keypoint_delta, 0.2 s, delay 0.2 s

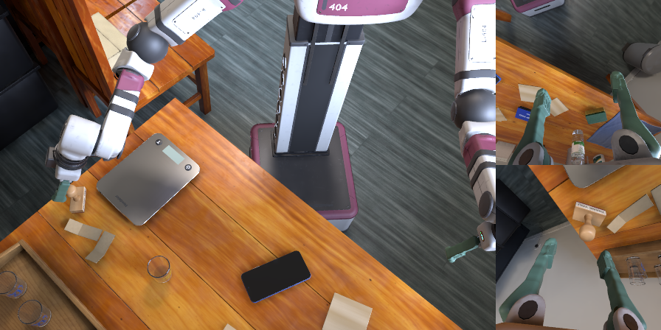R -415 972 462, -46 89 -4, 9 0 -100, 70. L 470 891 270, 0 100 0, 100 0 5, 100. Camera 1841, 1 89 46, 100 -1 0

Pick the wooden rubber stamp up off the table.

R512514496502500489498500511 L500500500
